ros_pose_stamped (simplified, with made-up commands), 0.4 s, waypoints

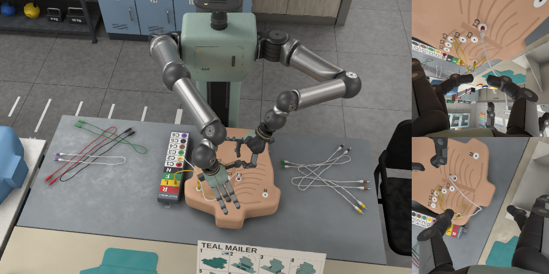R 668 23 284, -11 28 -96, 95 30 -2, 102, tips 0 -61 145, 23 100 131, 0 59 147, -23 103 129. L 529 87 233, 22 -51 -84, 91 41 -1, 22, tips 0 20 129, 23 -102 129, 0 -19 131, -23 -102 129. Base. Camera 1401 4 1571, -59 -3 -81, -3 100 -2
right_pose: {position: {x: 0.6678, y: 0.0234, z: 0.2841}, orientation: {x: -0.584, y: -0.798, z: -0.080, w: 0.127}}
right_gripper: {position: 0.1023}
right_thumb: {thumb_x: 0.0000, thumb_y: -0.0614, thumb_z: 0.1452}
right_index: {index_x: 0.0230, index_y: 0.1002, index_z: 0.1313}
right_middle: {middle_x: 0.0000, middle_y: 0.0586, middle_z: 0.1466}
right_ring: {ring_x: -0.0230, ring_y: 0.1032, ring_z: 0.1287}
left_pose: {position: {x: 0.5291, y: 0.0870, z: 0.2333}, orientation: {x: 0.521, y: 0.804, z: -0.160, w: 0.238}}
left_gripper: {position: 0.0220}
left_thumb: {thumb_x: 0.0000, thumb_y: 0.0203, thumb_z: 0.1286}
left_index: {index_x: 0.0230, index_y: -0.1024, index_z: 0.1294}
left_middle: {middle_x: 0.0000, middle_y: -0.0194, middle_z: 0.1306}
left_ring: {ring_x: -0.0230, ring_y: -0.1025, ring_z: 0.1293}
base: {forward: 0.0000, left: 0.0000, turn_left: 0.000}

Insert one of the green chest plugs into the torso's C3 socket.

right_pose: {position: {x: 0.6686, y: 0.0213, z: 0.2935}, orientation: {x: -0.584, y: -0.797, z: -0.079, w: 0.128}}
right_gripper: {position: 0.1026}
right_thumb: {thumb_x: 0.0000, thumb_y: -0.0612, thumb_z: 0.1445}
right_index: {index_x: 0.0230, index_y: 0.1011, index_z: 0.1303}
right_middle: {middle_x: 0.0000, middle_y: 0.0592, middle_z: 0.1465}
right_ring: {ring_x: -0.0230, ring_y: 0.1031, ring_z: 0.1290}
left_pose: {position: {x: 0.5294, y: 0.0868, z: 0.2331}, orientation: {x: 0.521, y: 0.804, z: -0.160, w: 0.238}}
left_gripper: {position: 0.0224}
left_thumb: {thumb_x: 0.0000, thumb_y: 0.0206, thumb_z: 0.1287}
left_index: {index_x: 0.0230, index_y: -0.1026, index_z: 0.1292}
left_middle: {middle_x: 0.0000, middle_y: -0.0195, middle_z: 0.1305}
left_ring: {ring_x: -0.0230, ring_y: -0.1024, ring_z: 0.1294}
